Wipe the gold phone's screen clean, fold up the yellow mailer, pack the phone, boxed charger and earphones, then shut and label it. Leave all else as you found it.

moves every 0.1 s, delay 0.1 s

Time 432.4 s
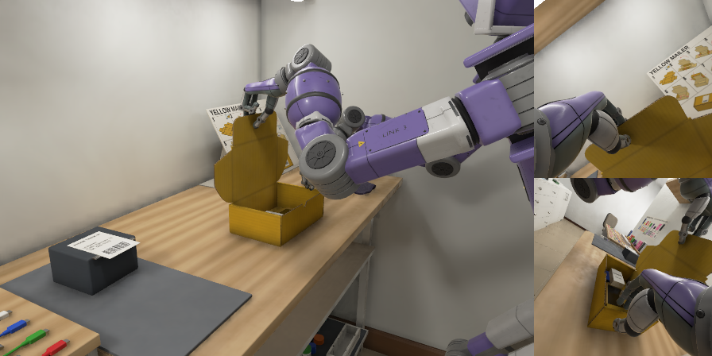C516 R536588529482597487423478440024t515527624i524567626m507567625r490540566e630571544 L494542515469593520579537450000t515462623i523449624m507449625r490460564e532549432

Lt505465481m497519488r500500497
Li497517491m498520487
Lr500500497
hold
L500500500501500501500r500499497
L505501497505500508500
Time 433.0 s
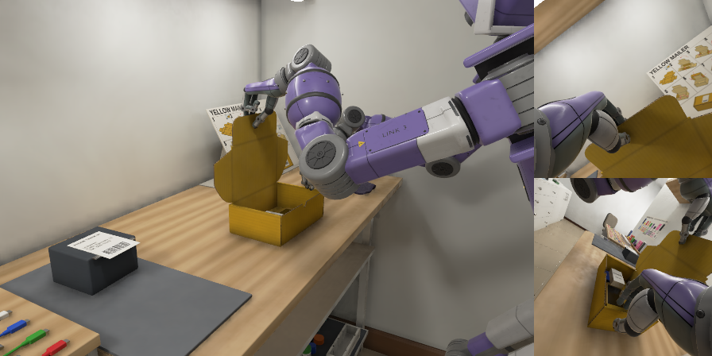C516 R536588529482597487423478440024t515527624i524567626m507567625r490540566e630571545 L494542516469593520579537450000t515461623i523448624m507449625r490460560e532549432

Rm499503503 L510502493510500515500
L512503491512500518500i496516492r500499498
L512504492512500518500
L512506492512500518500
L513507492512500519500e514524474
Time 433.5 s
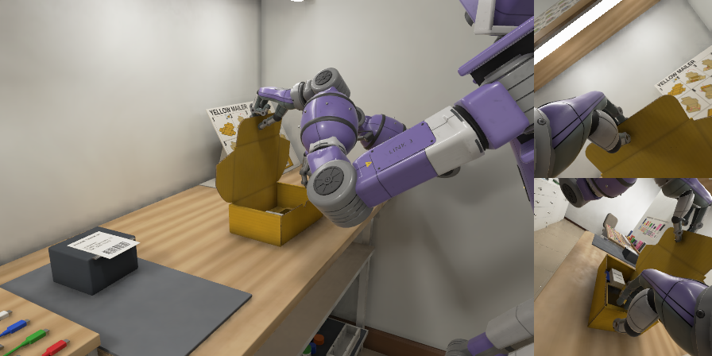C516 R536588529482597487423478440024t515527624i524567626m506567625r490540566e630571545 L498542512447578534566562458000t516461623i526449624m507449625r490458557e536560422

L512508493511500518500e515522475
Rm500503503 L511510494512500518500e519522477
L511513493512500519500e522522477
L511517493512500519500e523521479
L509523494512500519500e524519482
